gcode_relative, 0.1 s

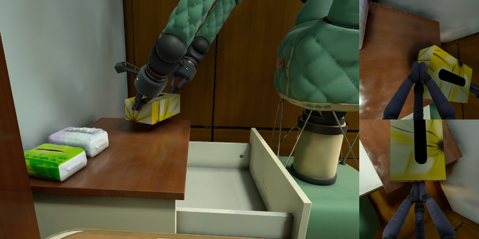R 614 33 539, 45 44 -78, 85 4 52, 2. L 702 223 540, 51 -43 -74, 33 -70 63, 2. Camera 514 943 713, 6 -96 -28, -100 -7 1

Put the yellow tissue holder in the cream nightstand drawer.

T1 G91 G1 X0.0 Y-0.1 Z2.3 A0.0 B0.0 C0.0 S0.1
T2 G91 G1 X-0.1 Y0.0 Z2.1 A0.0 B0.0 C0.0 S0.3
